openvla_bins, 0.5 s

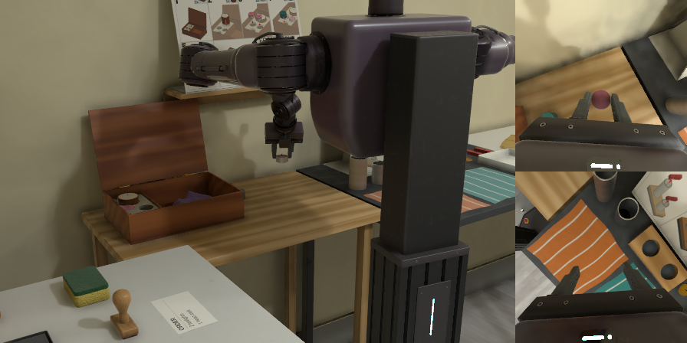R 525 -94 1795, -20 93 31, 7 -30 95, 81. L 75 -55 1826, -2 62 78, 100 -3 5, 37. Camera 1426, -1 -95 -30

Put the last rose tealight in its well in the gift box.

128 128 128 128 128 128 187 61 140 68 128 160 138 80
